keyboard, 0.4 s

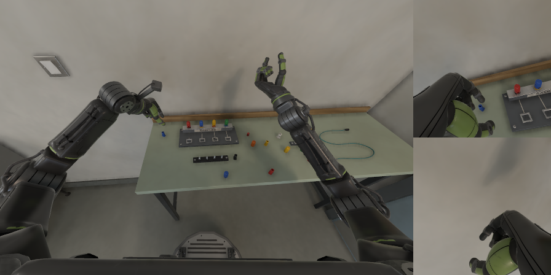R 230 178 518, 2 -81 58, -49 50 71, 21, tips 15 21 124, 15 72 125, 6 44 74, -10 40 66, -21 39 60. L -188 384 443, 32 94 9, 28 0 -96, 21, tips 15 -21 124, 15 -72 125, 6 -44 74, -10 -40 66, -21 -39 60. Base. Camera 579, 0 75 66, 100 0 0

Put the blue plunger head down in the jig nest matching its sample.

R> d25 f122 w37 k33 e1 j33 x1 L> x1
